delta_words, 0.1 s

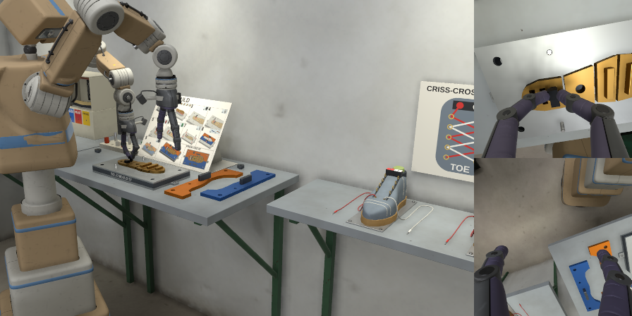R -196 338 1361, 0 100 0, -47 0 88, 126, tips 0 -74 146, 0 74 147. L -420 528 1868, 5 100 1, 71 -3 -71, 9, tips 0 13 144, 0 -12 144. Base. Camera 593, 0 28 96, 100 0 0

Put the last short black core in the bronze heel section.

R right 0 L down 4 near 1 tipaway 0 close 9t500481490i500529484 B500500500
